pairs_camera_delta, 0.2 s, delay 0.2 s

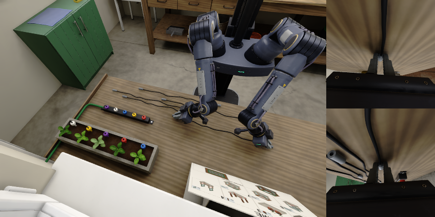R 75 41 876, -57 21 79, -38 79 -48, 11. L 516 178 754, 67 60 44, 38 -79 48, 12. Base. Camera 776, -6 -54 -84

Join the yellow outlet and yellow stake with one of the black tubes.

R: position x=+3 y=-14 z=-26 rotation rx=+0.0 ry=+0.1 rz=-0.1 grip=-11 | L: position x=-6 y=-17 z=-23 rotation rx=+0.2 ry=-0.1 rz=+0.1 grip=-12 | base forward=+0 left=+0 turn_left=+0.0
